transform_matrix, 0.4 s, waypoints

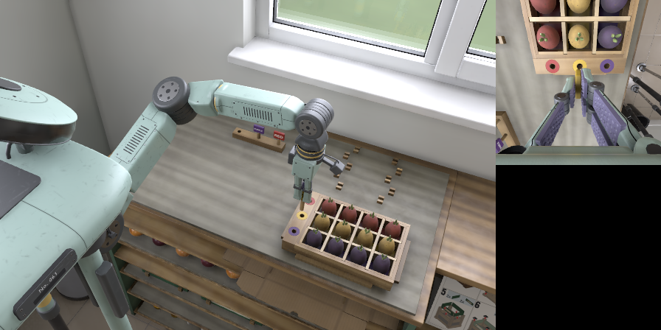R 561 -400 134, 1 1 -100, -100 1 -1, 7. Base. Camera -210 -618 1014, 64 31 -70, 44 -90 0
matrix: -0.007 -1.000 0.005 0.561 -1.000 0.008 0.007 -0.400 -0.007 -0.005 -1.000 0.134; gripper: 0.007
base: 0.000 0.000 0.000

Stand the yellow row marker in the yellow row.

matrix: -0.008 -1.000 0.003 0.558 -1.000 0.008 0.002 -0.404 -0.002 -0.003 -1.000 0.118; gripper: 0.000
